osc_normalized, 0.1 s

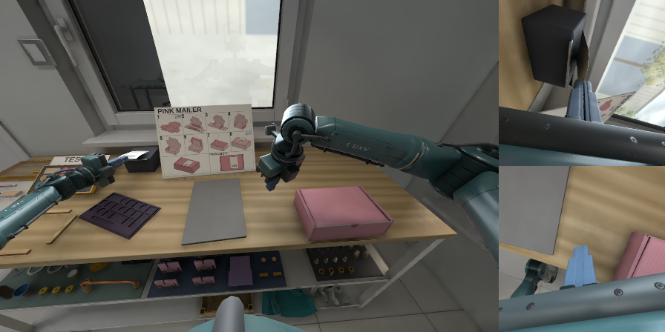R 465 -101 886, 24 14 -96, 49 -87 0, 0. L 718 439 845, 92 -36 -13, 12 -4 99, 0. Base. Camera 117 -8 1205, 81 -7 -58, -9 -100 0

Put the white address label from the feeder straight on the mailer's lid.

[0.000, 0.000, 0.000, 0.000, 0.000, 0.000, 1.00, -0.032, 0.008, 0.124, -0.016, -0.028, 0.002, 1.00, 0.000, 0.000, 0.000]
